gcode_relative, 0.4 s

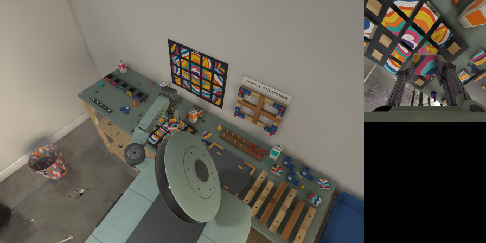R 587 392 112, 0 0 -100, 53 -85 0, 49. Base. Camera -84 -145 1162, 52 36 -77, 53 -85 -4

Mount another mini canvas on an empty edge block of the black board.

G91 G1 X-33.9 Y51.7 Z-10.2 A0.1 B-0.1 C16.4 S41.4
